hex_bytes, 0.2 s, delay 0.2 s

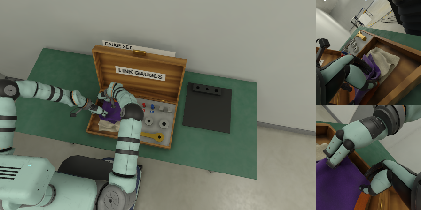R -322 1047 430, 0 100 0, -98 0 20, 25, tips 13 21 104, 18 58 105, 3 58 105. L -340 1048 343, 0 100 0, -98 0 20, 25, tips 13 -21 104, 18 -58 104, 3 -58 105. Base. Camera 1107, 0 93 36, 100 0 0

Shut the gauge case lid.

8038387AA800800800B1A8008008008008008008008008007FE8357A7800800800B26800800800800800800800800800800800800
